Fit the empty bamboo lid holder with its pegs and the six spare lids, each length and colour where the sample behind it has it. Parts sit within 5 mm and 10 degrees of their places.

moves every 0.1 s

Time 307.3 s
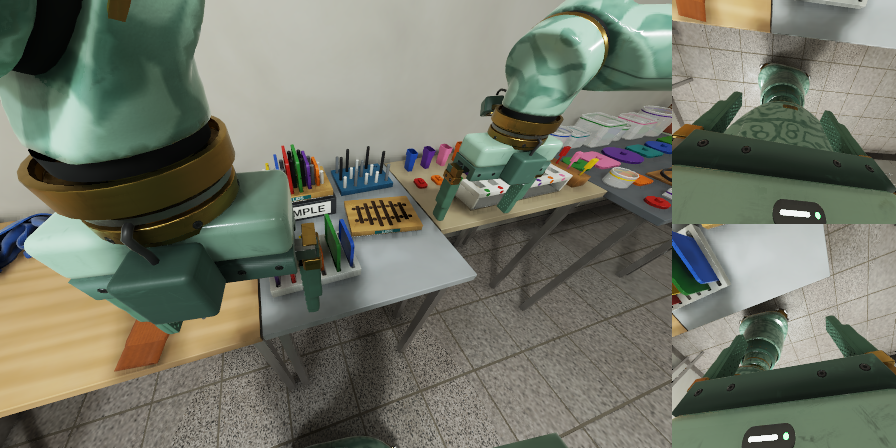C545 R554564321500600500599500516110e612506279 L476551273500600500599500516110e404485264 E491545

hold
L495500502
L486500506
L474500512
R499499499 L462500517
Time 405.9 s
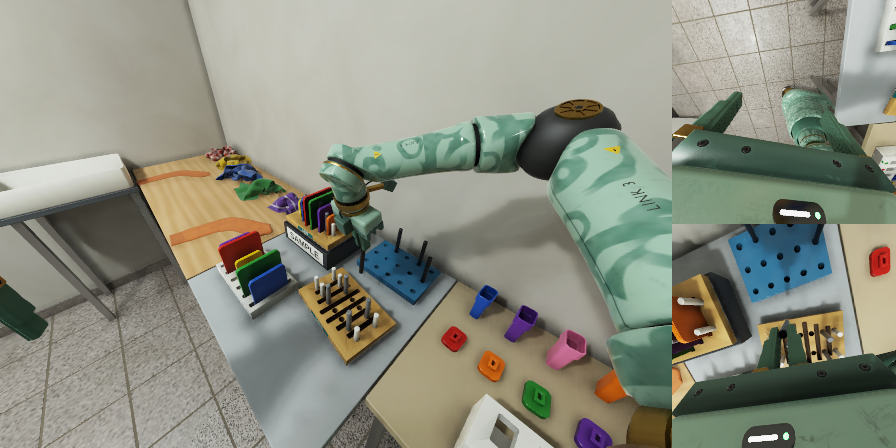C535 R512589351523596518560501420011e566519322 L394564282500600500592500538110e367520215 E478535

R485523466499503500500
R492525481499502500500
R497521493
R499512498
hold
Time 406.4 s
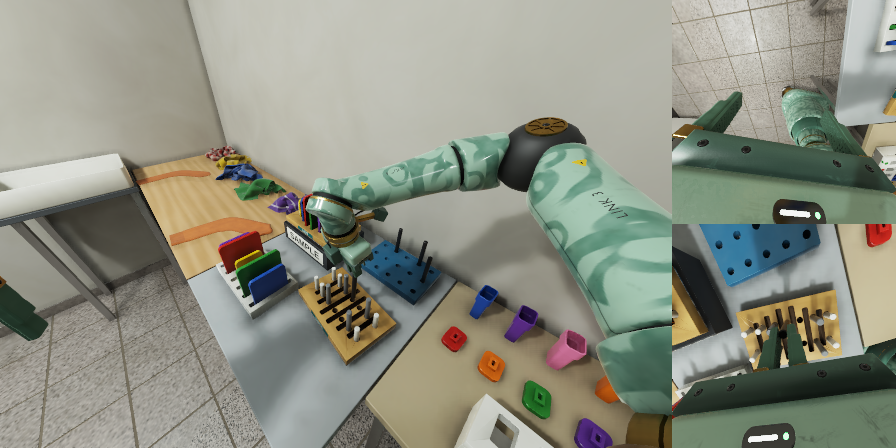C536 R508599342524596517557500418011e563525324 L394564282500600500592500538110e367520214 E478535

hold
hold
R499504499
R498508498501500500500
R499510498
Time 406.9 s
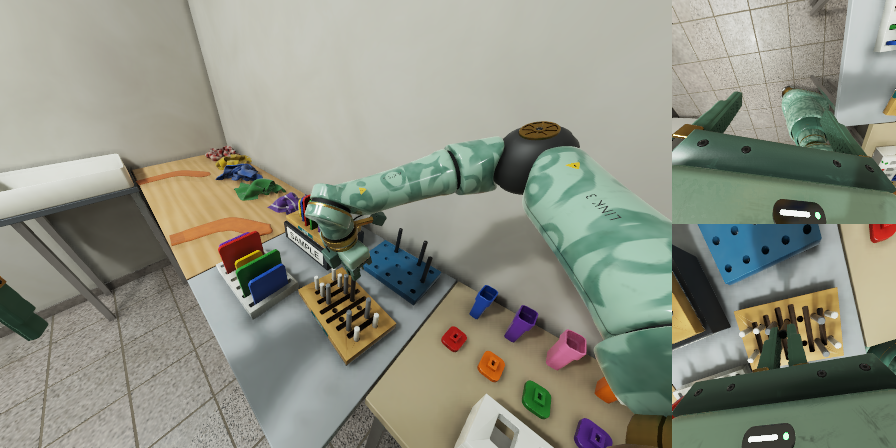C535 R507602342524596517557501418011e562526324 L394564282500600500592500538110e367520214 E478535

R500510499
R500511500
R500513500
R501514500
R501514500
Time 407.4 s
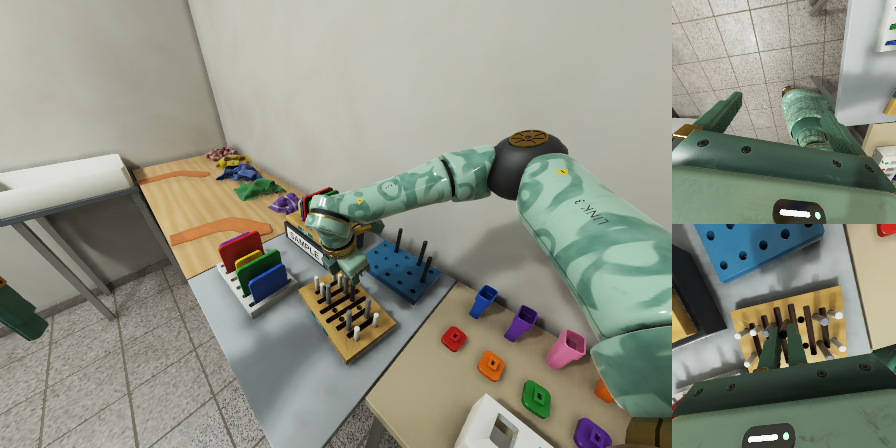C535 R507606342524595518557501418011e561528325 L394565282500600500592500538110e367520215 E478535

R501511500
hold
hold
R501503500
R501500500499500500510
R501499500499500500507
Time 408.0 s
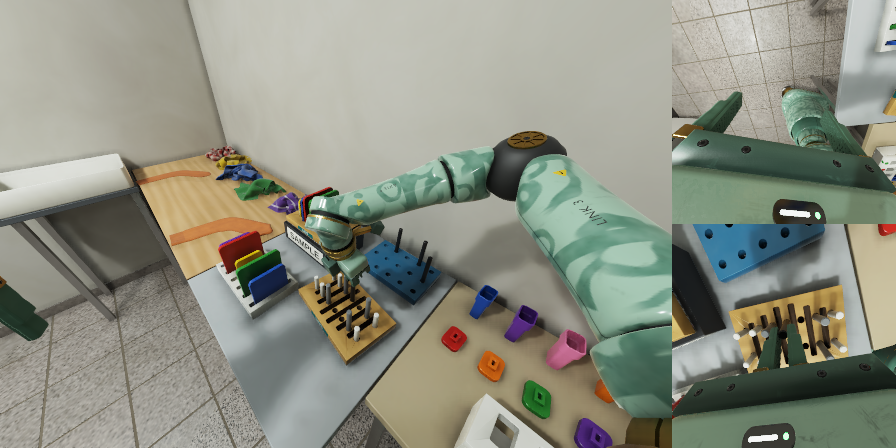C535 R507606342524595517557500418011e561529325 L394564282500600500592500538110e367520214 E478535

hold
hold
hold
hold
R500492499
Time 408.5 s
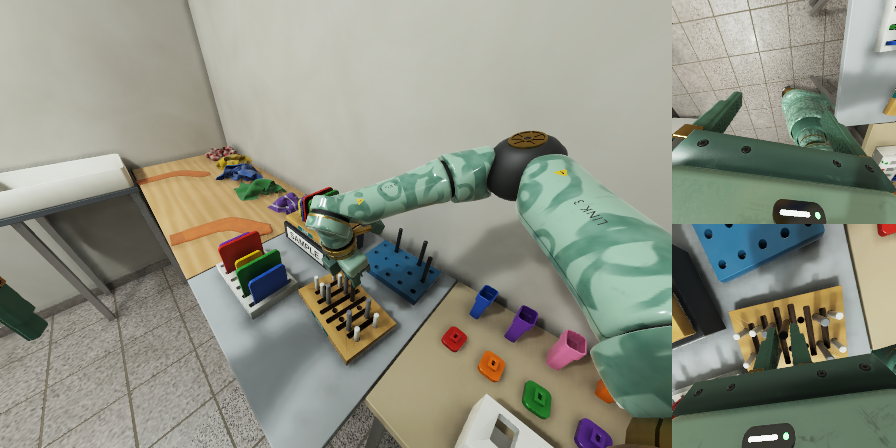C535 R507606342524596517557500418018e561529325 L394564282500600500592500538110e367520214 E478535

R501484500
R503478501500499500500
R508477502500498500500
R522481507500498500500
R536488511500497500500
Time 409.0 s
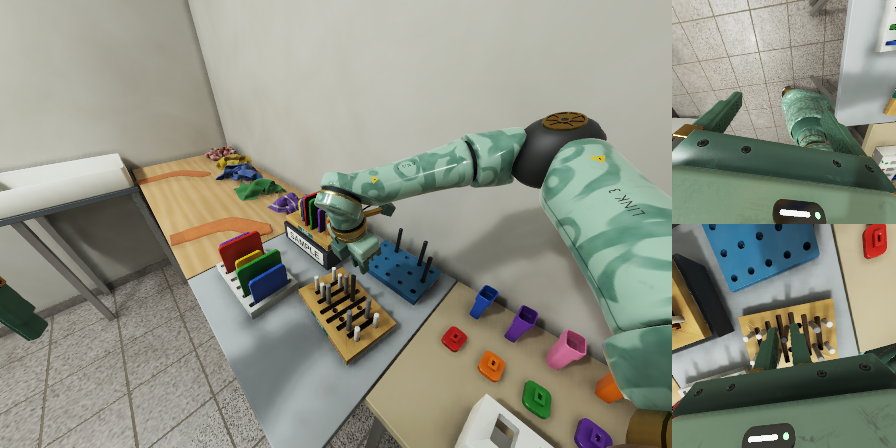C535 R513596344524596518559500419018e567523323 L394564282500600500592500538110e367520215 E478535

R546495514500497500500
R548498515500497500506
R549499516500497499500
R549499515500497499500
R549500516500497499500
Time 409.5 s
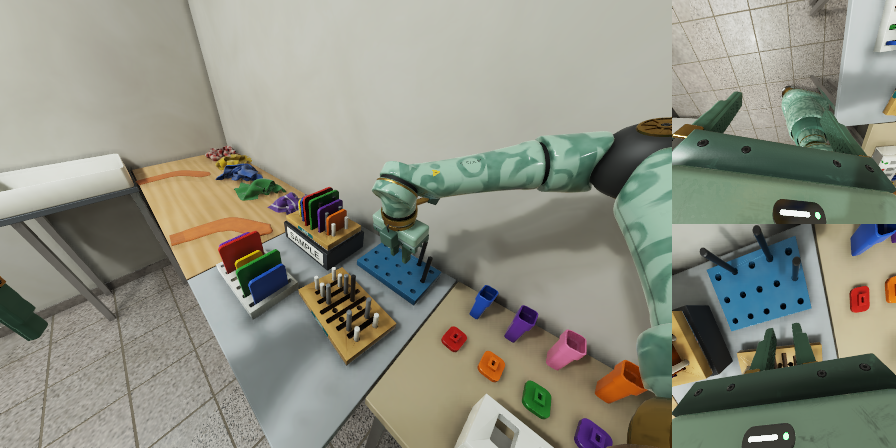C535 R538595352522596519564500423024e588523315 L394564282500600500592500538110e367520214 E478535

R549500516501497499500
R546501514501497499500e533513481
R541504512500497500500e529518483
R529508509500498499500e518514489
R516510505500498499500e509509496
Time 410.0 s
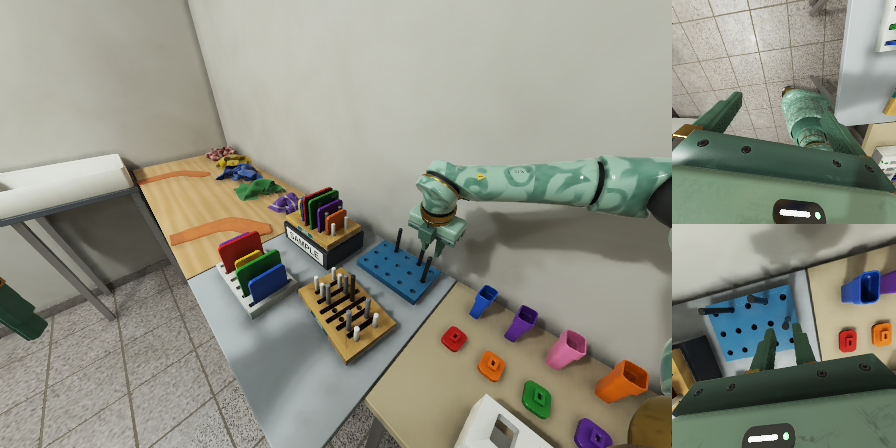C535 R558597358521596520568500426024e603530306 L394564282500600500592500538110e367520214 E478535

R505506502
R501502500
hold
hold
R499507499
R499515499
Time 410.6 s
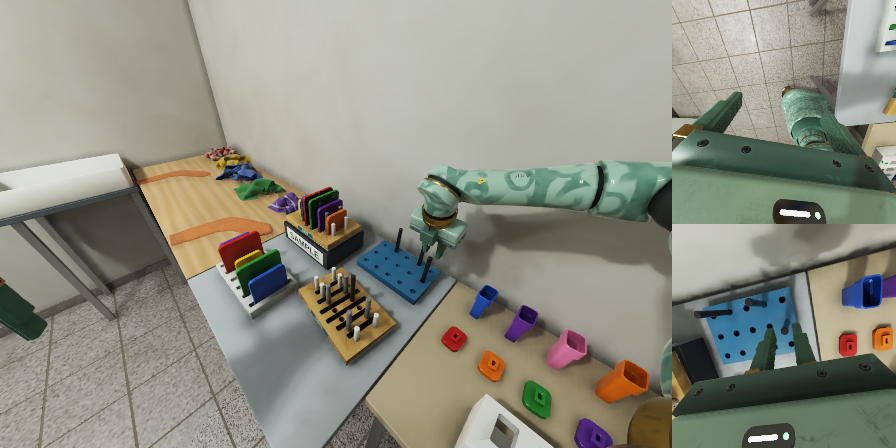C535 R559600358522596520568500427024e604531306 L394564282500600500592500538110e367520214 E478535

R500519499
R500517499
R500510499
hold
hold
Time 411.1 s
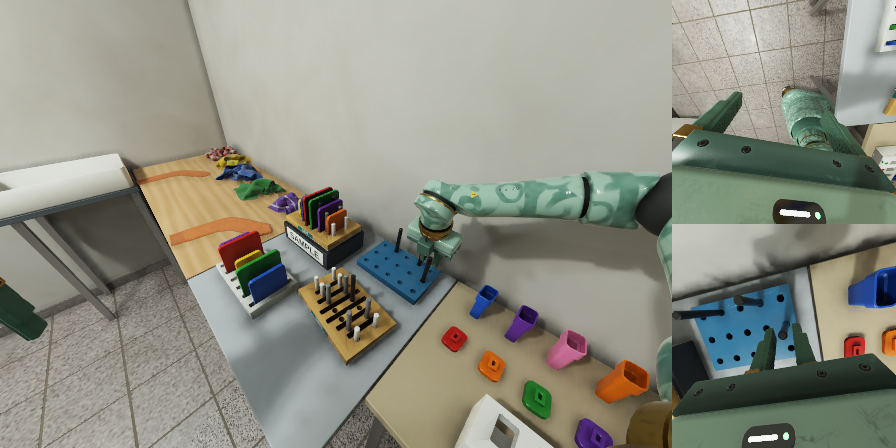C535 R559607358522596520568500427024e604534307 L394564282500600500592500538110e367520214 E478535

R500499500500500500476
hold
hold
R500500499
hold
hold
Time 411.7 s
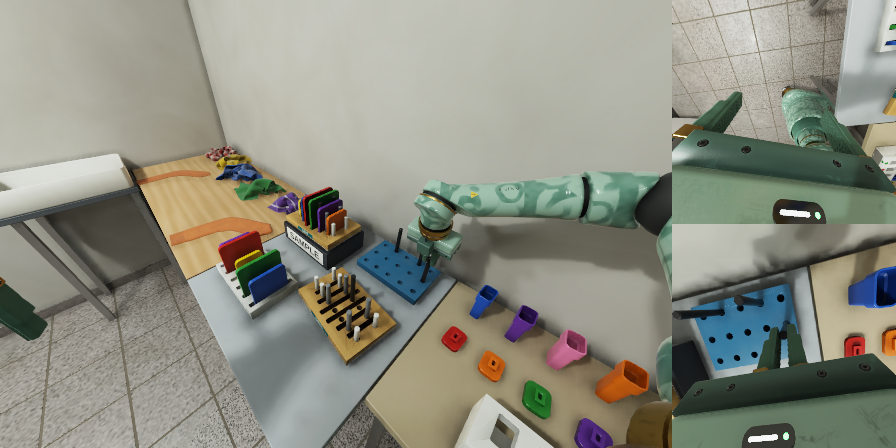C535 R559607358522595520568500427011e603534307 L394564282500600500592500538110e367520214 E478535

R500492499
R500483499
R498474499500501500500
R494470497500502500500
R482469492500503500500
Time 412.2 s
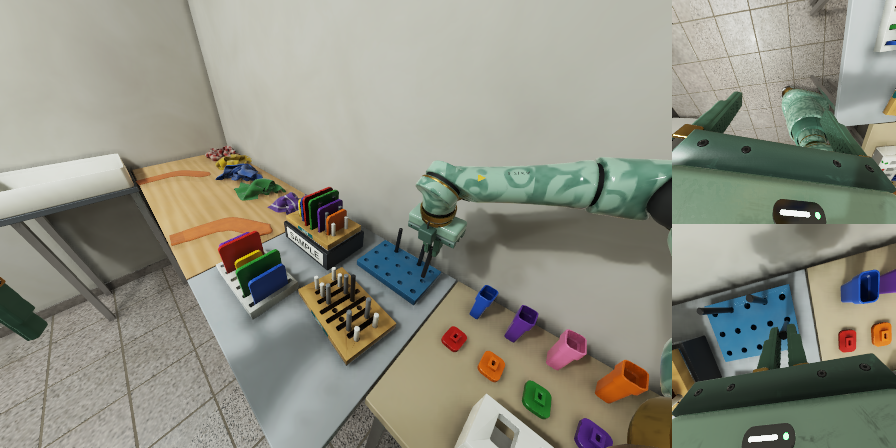C535 R557596357522596520567500426011e604530306 L394564282500600500592500538110e367520214 E478535

R468471485500504500500
R458479480500504500500
R453489477500503500500
R450497476499503500500
R450500476499503501500
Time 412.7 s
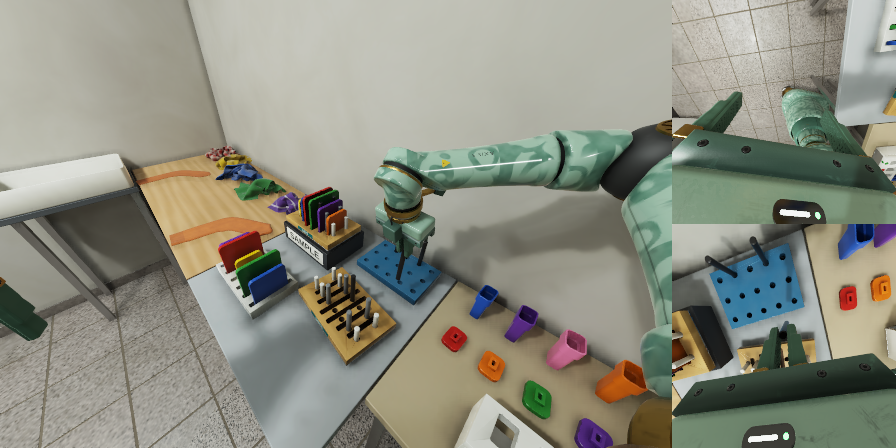C535 R534588346524595518562499421011e590523314 L394564282500600500592500538110e367520214 E478535

R450503476500503501500
R452506477500503501500
R458513480500503501500
R466521484499503501500
R481523490499503501500
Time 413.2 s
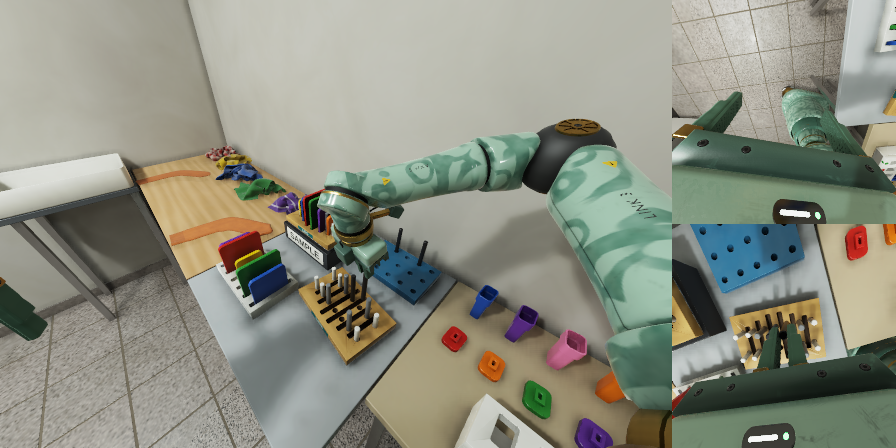C535 R512595336525596516557499418011e570525323 L394564282500600500592500538110e367520214 E478535

R494519496
R500511499
hold
hold
hold
R500503500501500498500
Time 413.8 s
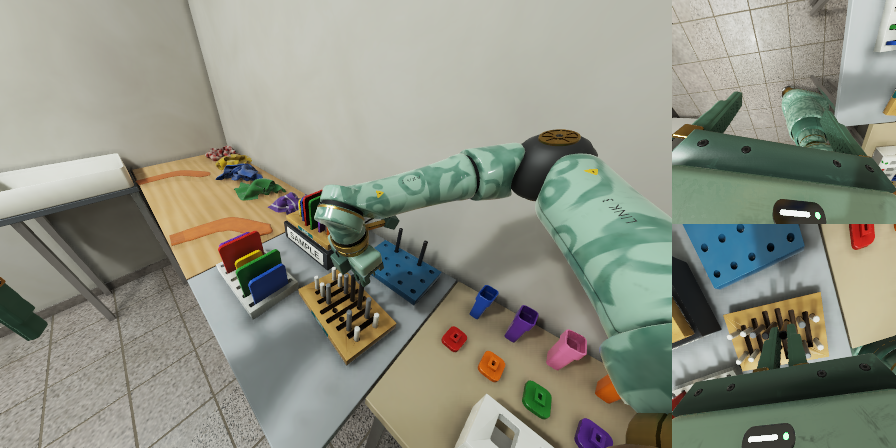C535 R512599336524596516557500418011e568528324 L394564282500600500592500538110e367520214 E478535

R499507499502500497500
R498510499
R499511499
R500512499
R501512499
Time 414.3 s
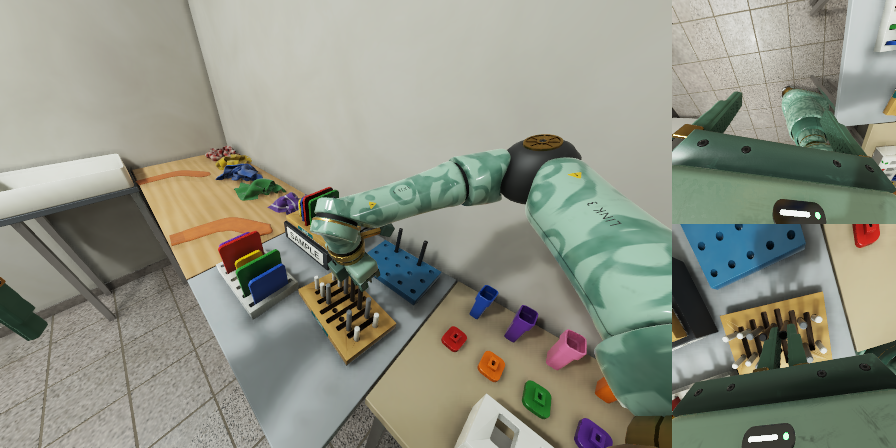C535 R511604336527595518557500417011e565530325 L394564282500600500592500538110e367520215 E478535

R501514500
R501514500
R501510500
hold
hold
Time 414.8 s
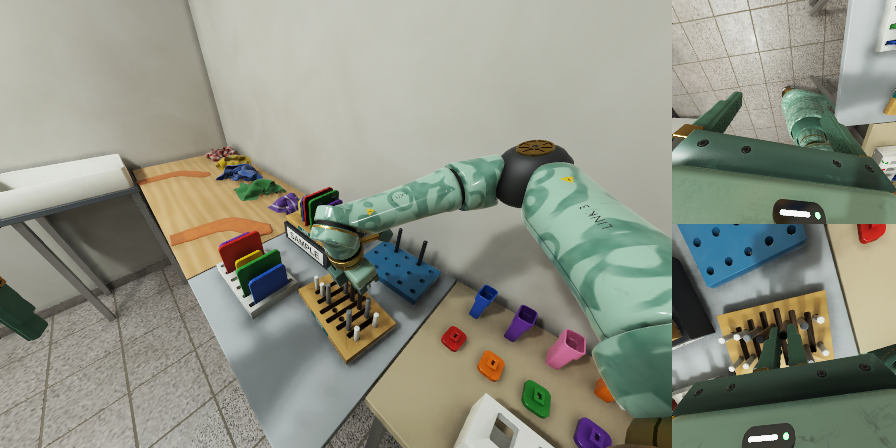C535 R511606336527595518557500418011e565532326 L394564282500600500592500538110e367520215 E478535

R502504500
R502500500499500500510
R501499500499500500507
hold
hold
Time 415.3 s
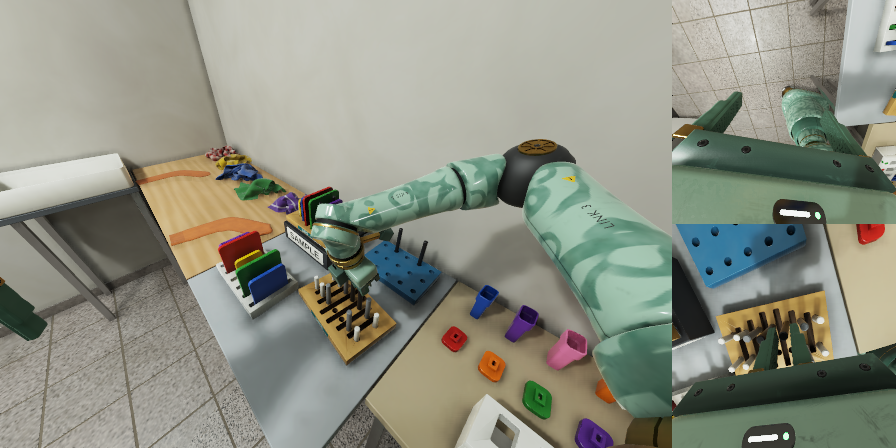C535 R511606336527595518557499418018e565531325 L394564282500600500592500538110e367520214 E478535

hold
hold
R501491500
R501482500
R502475501500499500500
R505472503
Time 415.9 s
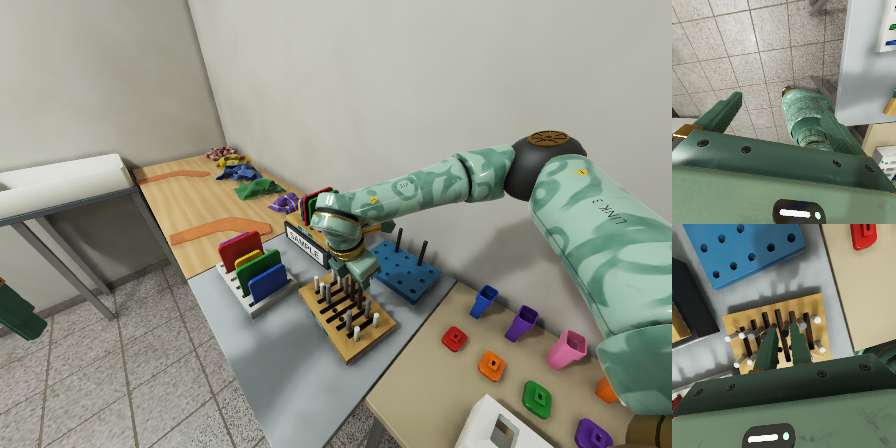C535 R511601336527595518557499418018e566528324 L394564282500600500592500538110e367520214 E478535

R517475512500498500500
R529481522500497501500
R538490530500497501500
R541497535500497500506
R539500539500497499500
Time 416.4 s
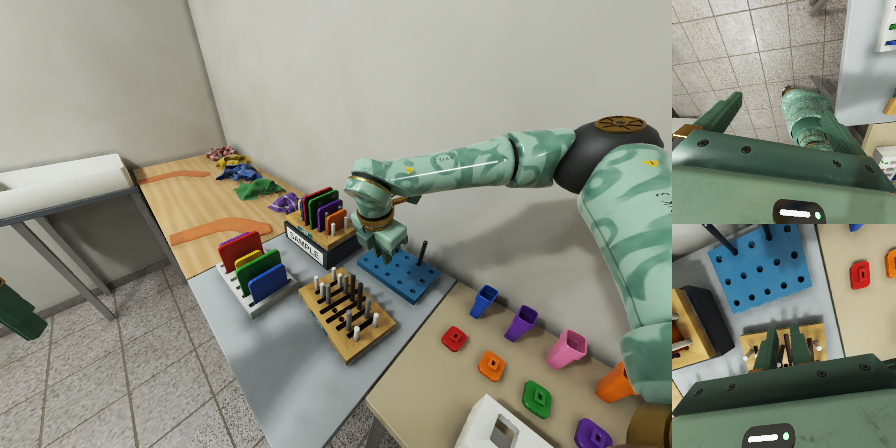C535 R526592348525595518561500421023e580524319 L394564282500600500592500538110e367520214 E478535

R536499543500497500500
R532499546500498500500
R528500548501497500500
R523500551501497500500
R519501552501497500500
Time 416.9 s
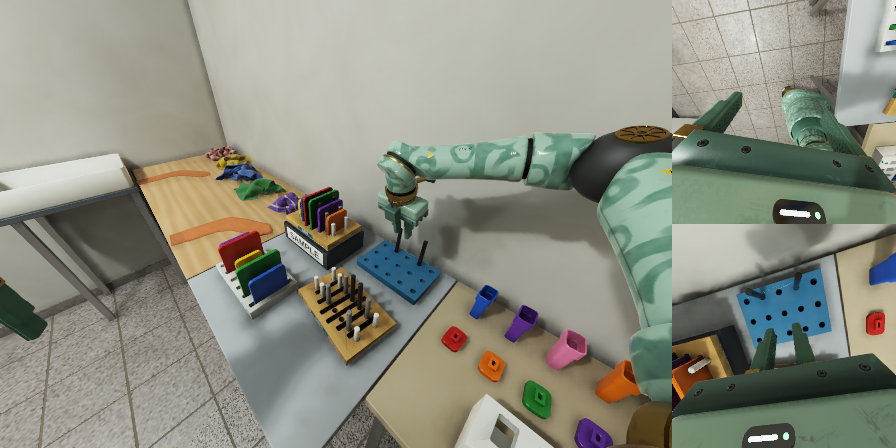C535 R542592373523595519565499424024e585526318 L394564282500600500592500538110e367520214 E478535

R514506548501497500500
R510513540500497500500
R505517526
R501517512501498500500
R499511503
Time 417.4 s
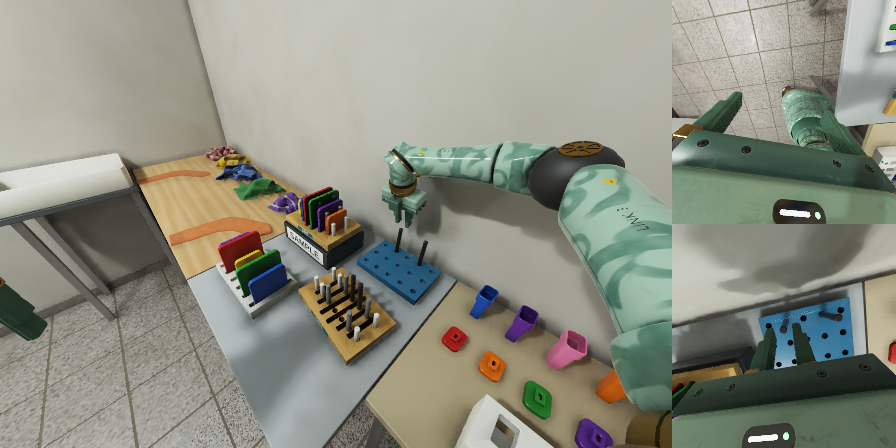C536 R547598390522596519568499427024e577532322 L394564282500600500592500538110e367520214 E478535

hold
hold
hold
R499507500
R499514500
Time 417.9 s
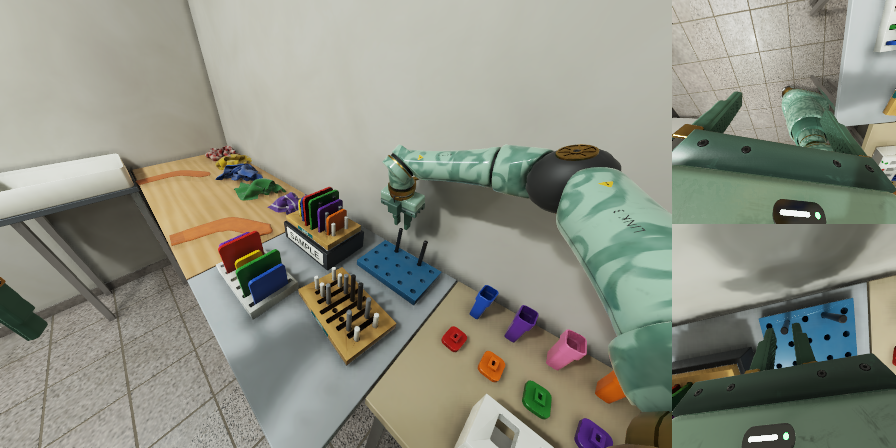C535 R547600390522596520568500427024e577533322 L394564282500600500592500538110e367520214 E478535

R500518500
R500516500
R500509500
hold
hold
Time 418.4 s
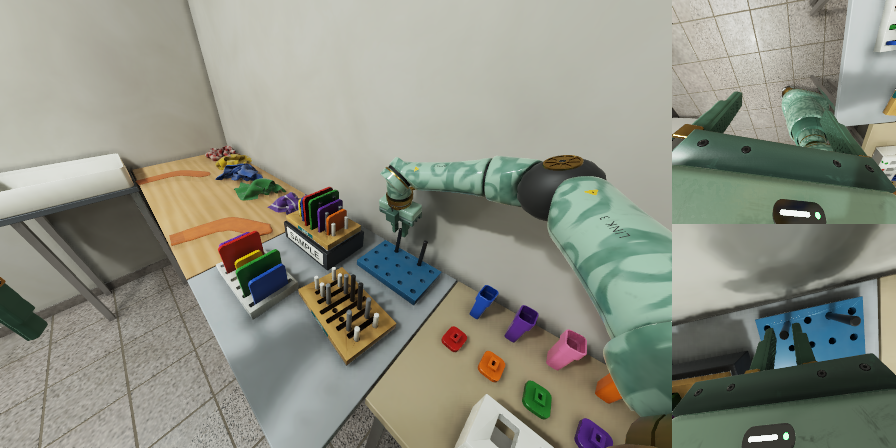C535 R547607390522596520569500427024e576536323 L394564282500600500592500538110e367520214 E478535

R500499499500500500476
hold
hold
hold
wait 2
R501492500
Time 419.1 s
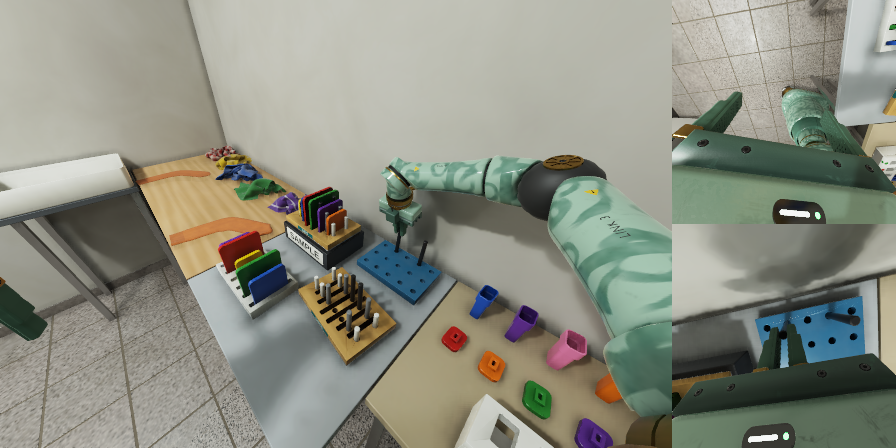C535 R547607390522596520569500427011e576536323 L394564282500600500592500538110e367520214 E478535

R501483500
R500475499500501500500
R498469498
R494460496500501500500
R489453493500502500500
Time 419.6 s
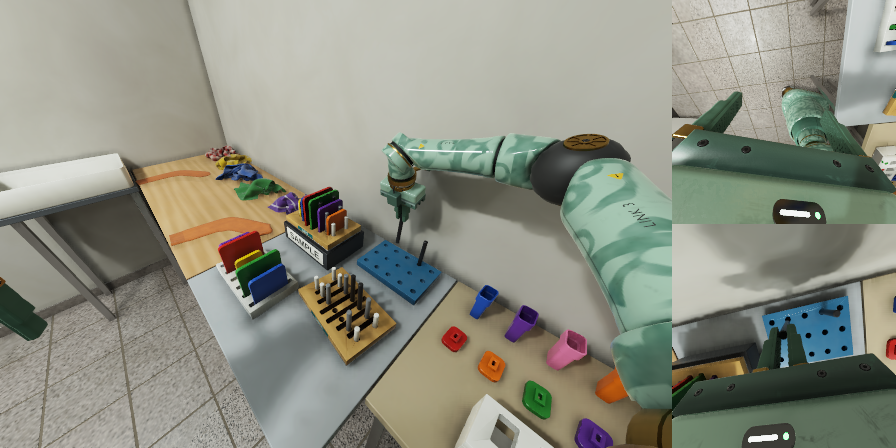C536 R545590389522596520567500426011e577529322 L394564282500600500592500538110e367520214 E478535

R479455488500503500500
R470462482
R461476477500502500500
R456487474500503500500
R455495471
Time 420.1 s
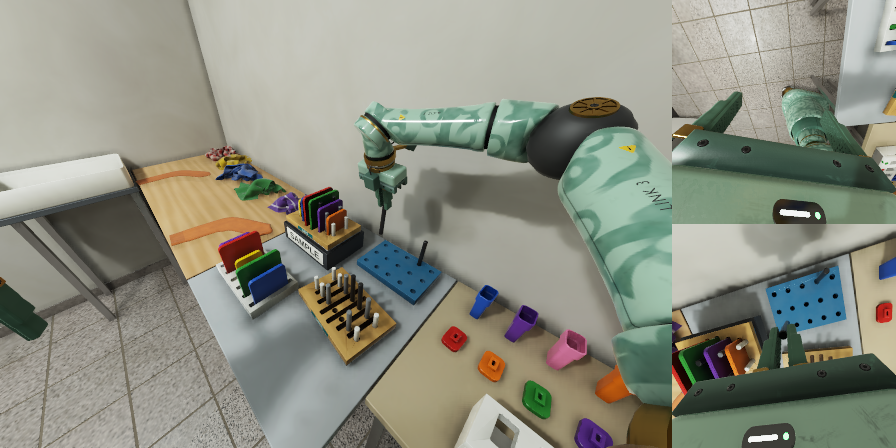C535 R527576379523595519564500423011e570519321 L394564282500600500592500538110e367520214 E478535

R456498467499502501500
R460500463499502501500
R464500460
R468500456500502500500
R472500453
